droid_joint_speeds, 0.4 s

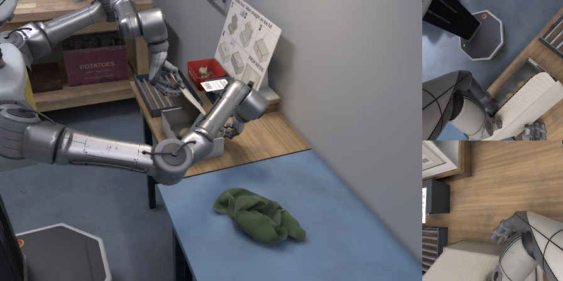R joints 68 34 -43 68 100 -85 76, 715 -52 101, -57 74 -35, 56 4 -83, 75, tips 11 5 134, 24 96 135, 7 97 135, -11 97 131. L joints 96 41 -63 116 97 -85 -93, 579 -36 243, 69 -26 -67, 70 0 72, 0, tips 17 -39 133, 25 -52 135, 5 -52 132, -11 -51 131. Torso joints 610. Base. Camera 211 -1155 924, 32 73 -60, 93 -37 4

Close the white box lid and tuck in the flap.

[0.00, 0.00, 0.00, 0.01, 0.00, 0.01, 0.01, 0.27, 0.000, 0.000, 0.000, 0.000, 0.000, 0.000, 0.000, 0.000, 0.000, 0.000, 0.000, 0.000, -0.02, 0.05, -0.12, 0.30, -0.44, 0.07, 0.22, 1.00, 0.000, 0.000, 0.000, -0.001, 0.001, -0.003, 0.000, 0.000, 0.000, 0.000, 0.000, 0.000, 0.000, 0.000, 0.000, 0.000]
